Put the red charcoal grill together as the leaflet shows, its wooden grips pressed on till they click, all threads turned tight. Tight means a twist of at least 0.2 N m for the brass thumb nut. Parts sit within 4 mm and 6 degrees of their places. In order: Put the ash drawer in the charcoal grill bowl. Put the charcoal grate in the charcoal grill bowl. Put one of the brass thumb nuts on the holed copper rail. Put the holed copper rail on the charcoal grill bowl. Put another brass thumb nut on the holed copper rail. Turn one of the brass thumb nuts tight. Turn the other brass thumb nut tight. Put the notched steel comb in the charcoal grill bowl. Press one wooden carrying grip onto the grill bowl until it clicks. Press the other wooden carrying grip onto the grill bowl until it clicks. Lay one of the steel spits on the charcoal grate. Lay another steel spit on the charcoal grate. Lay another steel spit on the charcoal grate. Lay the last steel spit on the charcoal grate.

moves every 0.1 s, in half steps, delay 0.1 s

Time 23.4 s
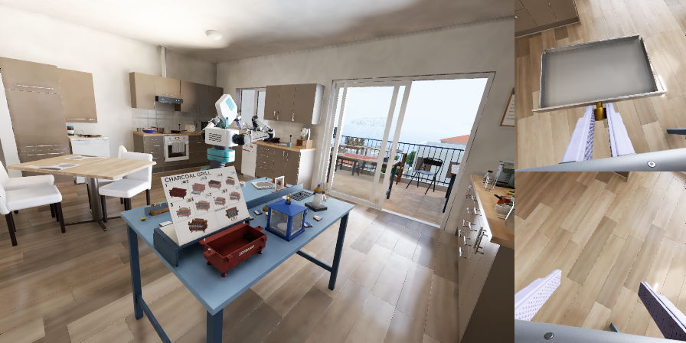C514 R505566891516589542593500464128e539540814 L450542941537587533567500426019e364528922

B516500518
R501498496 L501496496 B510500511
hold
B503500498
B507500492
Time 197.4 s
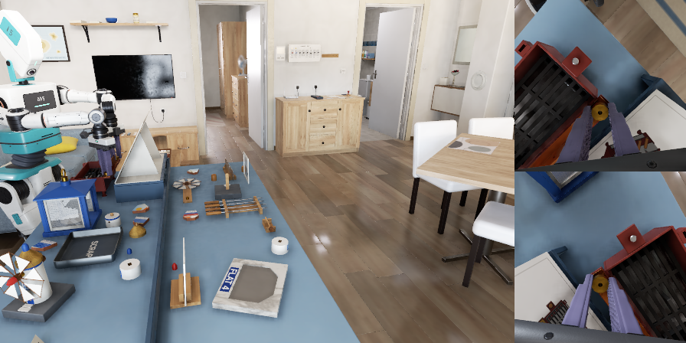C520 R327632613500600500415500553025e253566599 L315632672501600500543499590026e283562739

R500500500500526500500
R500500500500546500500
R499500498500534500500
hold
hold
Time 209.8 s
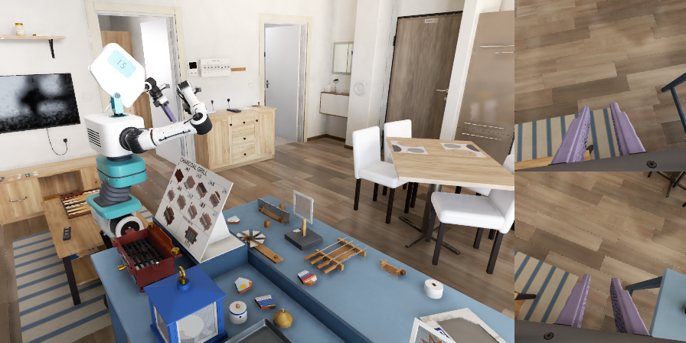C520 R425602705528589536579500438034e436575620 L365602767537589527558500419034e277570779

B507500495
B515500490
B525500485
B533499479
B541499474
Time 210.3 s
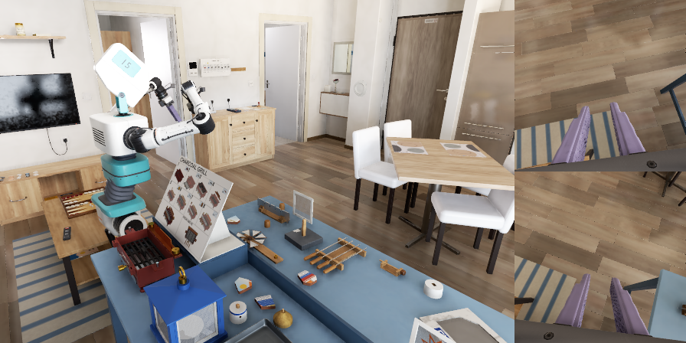C520 R433601706529589535576500436034e439575621 L375601771538589525555500417034e285570784

B547499470
B553498466
R502502500 B558498463
L504500499 B562498460
B565498458
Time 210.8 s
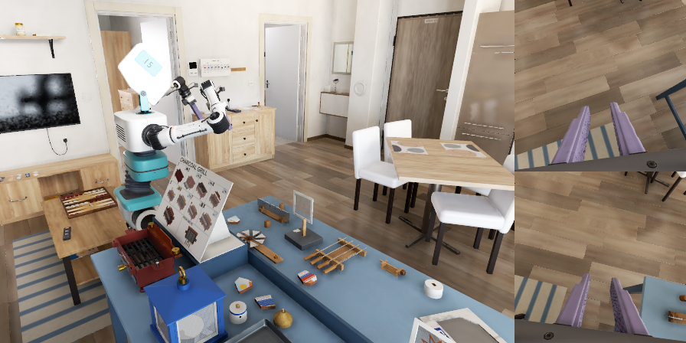C520 R461602709534589531568500426034e455575623 L412602780541589520544500410034e322570804

B567497457
B568497457
R500500498 B567497457
B566497457
B564497459
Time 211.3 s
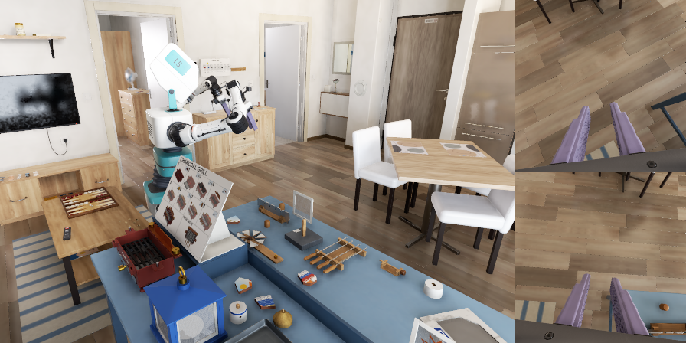C520 R497602707538589525554500416034e477575623 L461602785544589513528500404034e376570823

B560498461
B555498464
B549499468
B543499472
B536499477
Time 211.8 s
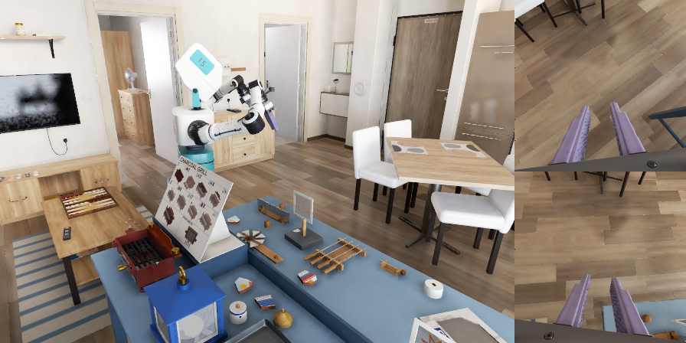C520 R529602699541589519541500409034e498575619 L505602782545589506514500401034e432570833

B529499482
R498498502 L496500501 B521500487
B512500492
B503500496
B498500492
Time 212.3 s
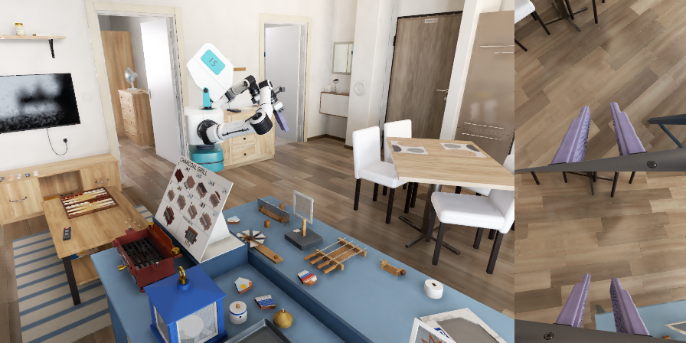C520 R538602697542589517537500407034e504575618 L518602781545589504509500400034e447570835

B497500481
R500500498 L500498498 B496500469
R503502496 L503500496 B494501458
B492501448
B491500440
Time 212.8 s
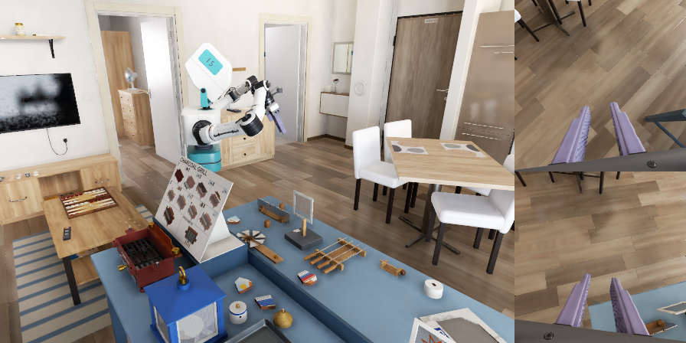C520 R533602682544589512526500404034e493575609 L522602768546589499498500400034e456570831

L500500498 B490500434
R500500498 B489501429
B488501425
B488501424
R498500500 B489501426
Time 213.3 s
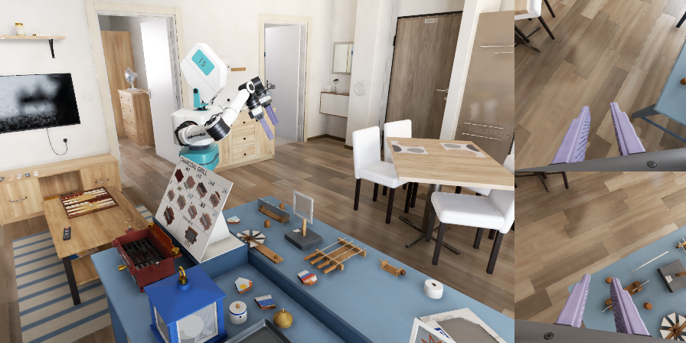C520 R515601650546589500500500400034e458575591 L527602735544589487471500404034e480570814

B489501429
B490501433
B491501439
B492500447
B493500457
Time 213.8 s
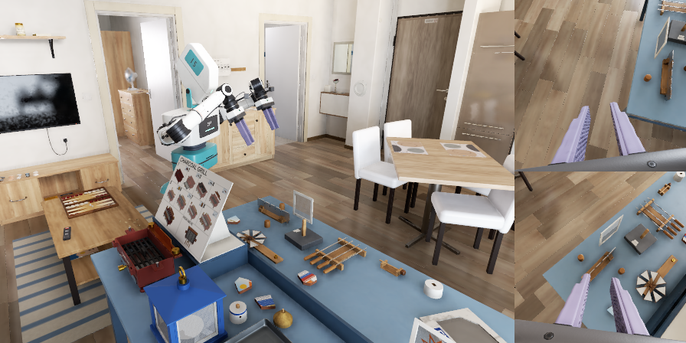C520 R490601625544589488474500403034e419575582 L524602704539589476448500415034e500570791

R502500500 L502500502 B495500468
B497500479
R504500503 L502500502 B499500490
hold
L502500502
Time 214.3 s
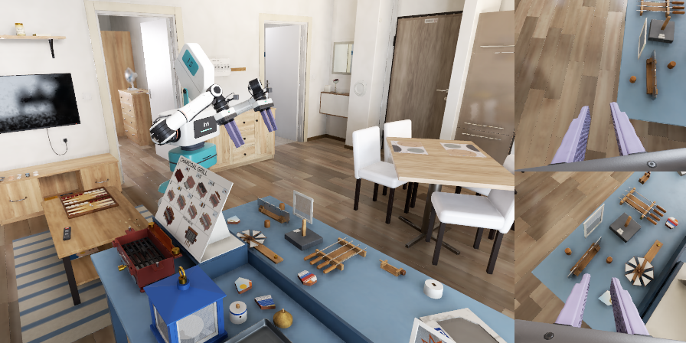C520 R481601618543589484465500406034e403575582 L521602694537589473440500420034e506570781

hold
R500500500
hold
hold
R518518502502504502500
R538538504505510505497
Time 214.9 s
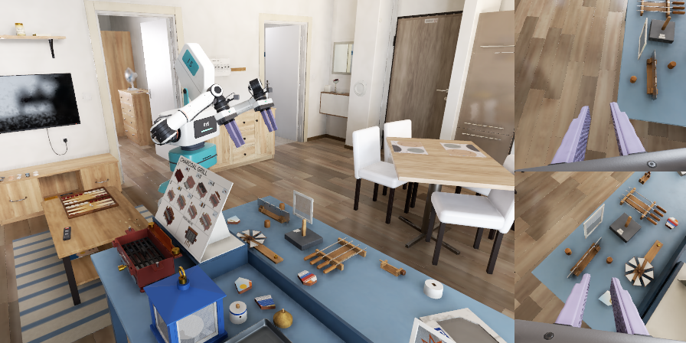C520 R481602618543589484465500406034e403575582 L522602694537589473440500420034e506570781

R555556503507514507500
R565568503506516509500
R569572504506518509500
R571572504509518508500
R570572506509518508500
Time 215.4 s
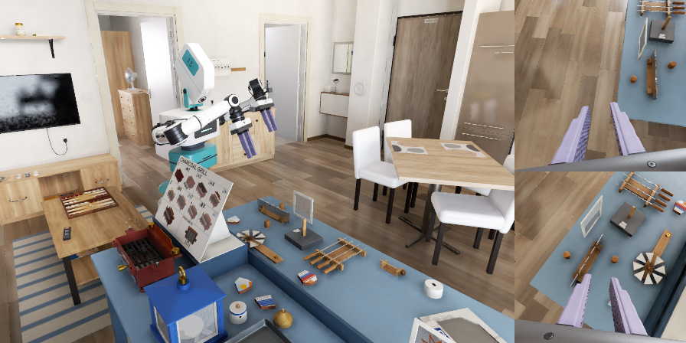C520 R496617619533593484453502412031e417579587 L522602694537589473440500420034e506570781

R570572506507518507497
R566576505507518507500
R558582504507520507500
R545588501506520509500
R531594500506520509497
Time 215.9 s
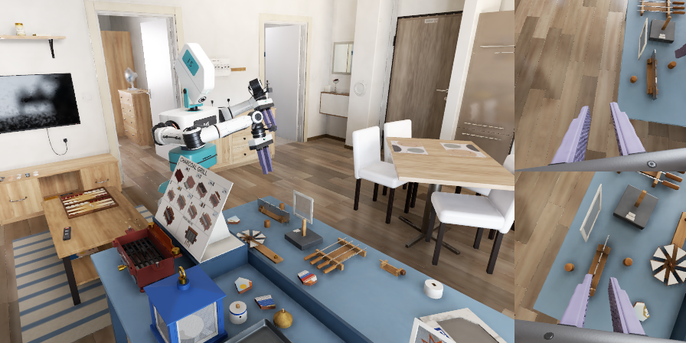C520 R515641620520597487436503423028e435590600 L522602694537589473440500420034e506570781

R516598499506518509500
R506596499505518507500
R502576498503514505500
R500552498501510504500
R502526500
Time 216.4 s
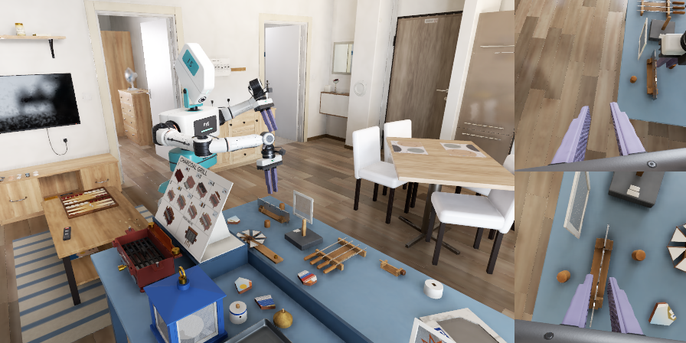C520 R518663620510599489425500434025e440599604 L522602694537589473440500420034e506570781

hold
R500500500
hold
R500504500
R498526500502500500500
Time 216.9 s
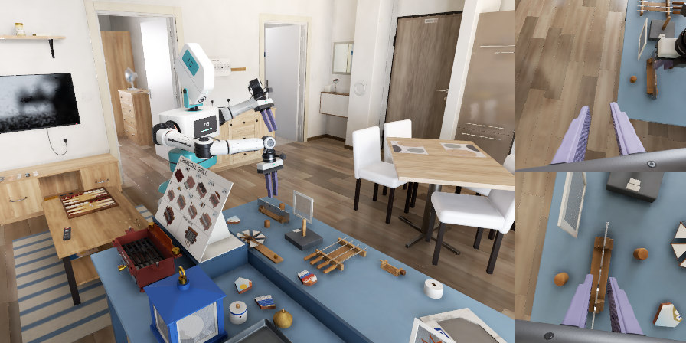C520 R518667620509599489424500436025e440601605 L522602694537589473440500420034e506570781

R498550502
R500564500
R500564498
R503554496
R503540496
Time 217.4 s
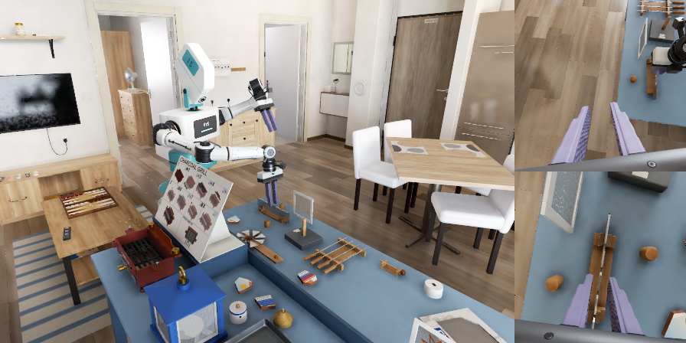C520 R518681620509599490424500436025e440608607 L522602694537589473440500420034e506570781

R502522498
hold
hold
hold
R498500500500500500475
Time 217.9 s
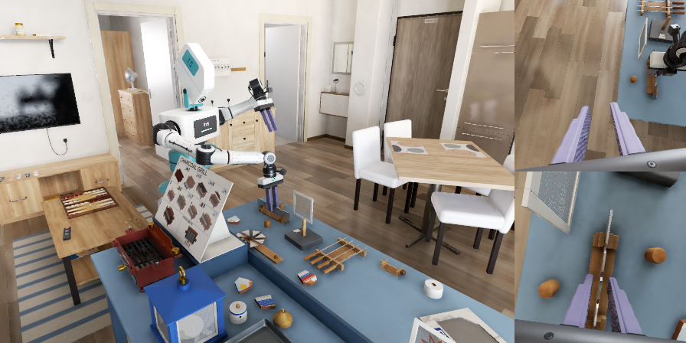C520 R519685619509599490424500436025e440610608 L522602694537589473440500420034e506570781

hold
R500500500
hold
hold
hold
hold
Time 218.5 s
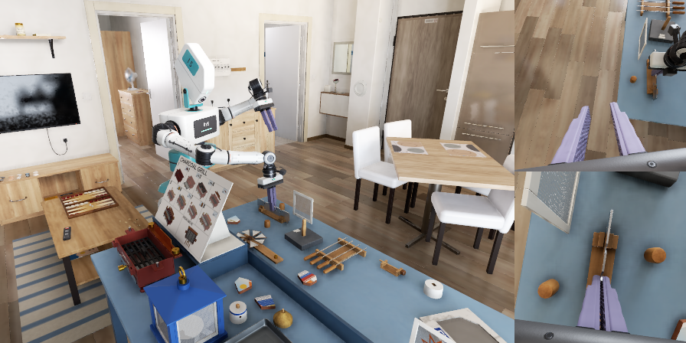C520 R519685619509599490424500435003e440610607 L522602694537589473440500420034e506570781

hold
R500474500
R500442498
R503412495498500498500
R502398492498500498500
R504392478497500493500
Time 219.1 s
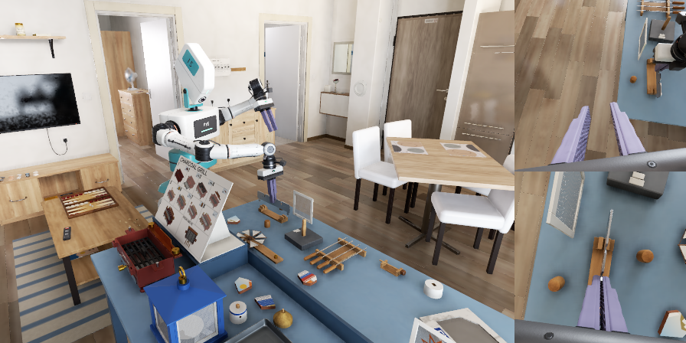C520 R519668618510599489424501435003e440601605 L522602694537589473440500420034e506570781

R507394465494500489500
R506396458495500487500
R509398457495500487500
R508398459493500486500
R508398459493502484500
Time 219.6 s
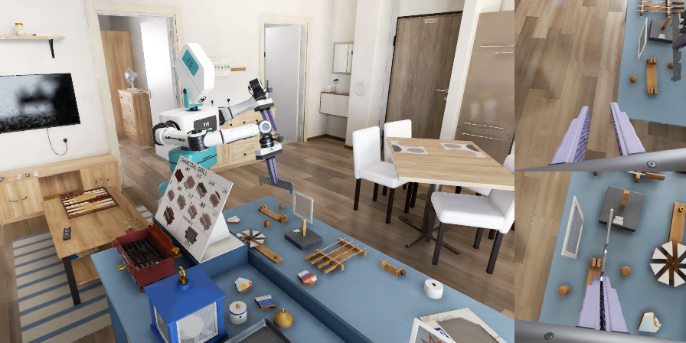C520 R521642609521596484424506435003e435591600 L522602694537589473440500420034e506570781

R509398457493502484500
R507398456493500486500
R507398456493500486500
R507398456493500486500
R501400453493500486500
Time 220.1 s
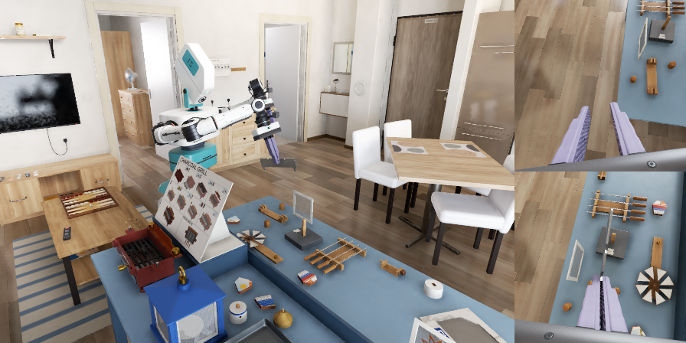C520 R523614597534591478425512435003e431579597 L522602694537589473440500420034e506570781

R494402448493502486500
R484408440490502488500
R470416435490502490500
R456430432491502494500
R443442427492502498500
